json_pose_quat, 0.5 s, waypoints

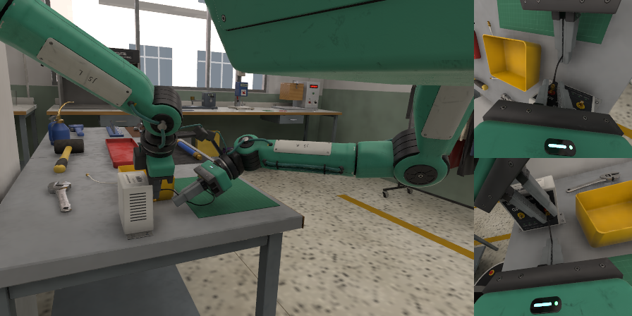R 546 -50 27, 16 85 -50, 98 -20 -2, 1. L 555 7 60, 47 -8 -88, -86 17 -47, 18. Base. Camera -74 249 296, 78 -58 -23, -59 -81 5
{"right": {"position": [0.546, -0.050, 0.027], "rotation": [0.323, -0.672, -0.544, -0.385], "gripper": 0.001}, "left": {"position": [0.555, 0.007, 0.060], "rotation": [0.158, -0.616, 0.749, -0.187], "gripper": 0.018}, "base": [0.000, 0.000, 0.000]}

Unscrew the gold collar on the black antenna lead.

{"right": {"position": [0.546, -0.049, 0.027], "rotation": [0.321, -0.672, -0.545, -0.386], "gripper": 0.000}, "left": {"position": [0.560, 0.008, 0.059], "rotation": [-0.054, -0.635, 0.768, 0.070]}, "base": [0.000, 0.000, 0.001]}
